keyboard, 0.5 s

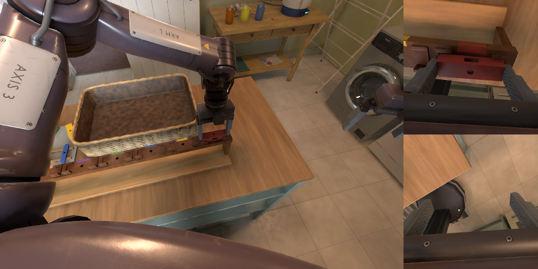R 436 368 276, 0 100 0, 98 0 -21, 110. L 39 504 362, 1 98 -18, 97 4 24, 89. Base. Head 12 54. Camera 1543, -1 82 58, 100 1 0

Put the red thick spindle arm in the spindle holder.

L> a1 f3 i1 l2 x10
